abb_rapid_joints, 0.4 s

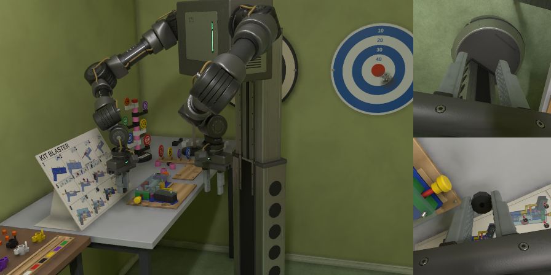R joints 59 20 -108 90 -60 -29 40, 400 -151 91, 0 0 -100, 89 45 1, 23. L joints 67 34 -124 133 -65 -45 29, 250 250 181, 0 0 -100, 42 -91 0, 37. Torso joints 932. Base. Camera 992 1447 716, -50 -83 -25, -85 52 -3
T_ROB_R: MoveAbsJ [59.4,20.3,-108.1,90.2,-60.0,-28.8,39.8], vmax, fine, tool0;
T_ROB_R: g_MoveTo 23.4;
T_ROB_L: MoveAbsJ [67.4,34.3,-124.0,132.5,-65.3,-44.6,29.0], vmax, fine, tool0;
T_ROB_L: g_MoveTo 37.5;
Set_torso [931.7];
Set_base [0.0,0.0,0.0];

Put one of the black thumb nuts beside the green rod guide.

T_ROB_R: MoveAbsJ [64.6,21.7,-118.2,98.1,-54.8,-28.4,5.4], vmax, fine, tool0;
T_ROB_R: g_MoveTo 13.6;
T_ROB_L: MoveAbsJ [67.6,34.1,-124.1,132.8,-65.5,-44.5,29.4], vmax, fine, tool0;
Set_torso [930.7];
